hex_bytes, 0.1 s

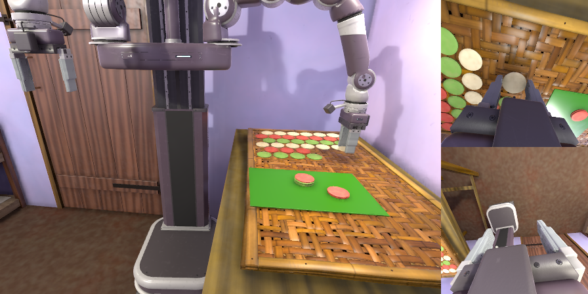R -412 75 584, 0 100 0, -100 0 2, 94. L 436 292 759, -1 100 -1, -9 -1 -100, 51. Base. Camera 377, 0 37 93, 100 -1 0

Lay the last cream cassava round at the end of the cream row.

7FC8017FF8008008000008B96FA806800800800765800800800
